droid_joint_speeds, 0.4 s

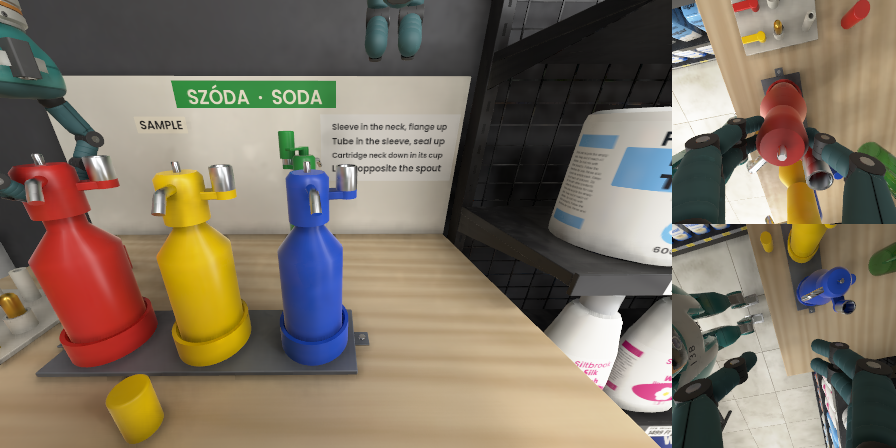R joints 113 47 -65 106 113 -99 98, 366 -36 365, -1 1 -100, 98 -18 -1, 59, tips 0 -39 145, 12 38 147, -12 37 147. L joints 125 76 -121 97 -64 70 18, 480 328 246, 0 0 -100, 97 -25 0, 41, tips 0 29 145, 12 -28 146, -12 -29 146. Torso joints 473. Base. Camera 200 -1 303, 93 -1 -37, -1 -100 0

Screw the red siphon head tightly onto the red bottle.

[0.01, 0.00, 0.01, 0.00, 0.00, 0.00, 0.01, 0.53, 0.000, 0.000, 0.000, 0.000, 0.000, 0.000, 0.000, 0.000, 0.000, -0.09, 0.05, 0.16, 0.03, -0.08, 0.06, -1.77, 0.80, 0.000, 0.000, 0.000, 0.000, 0.000, 0.000, 0.000, 0.000, 0.000, -0.002, 0.000, 0.000, 0.000]
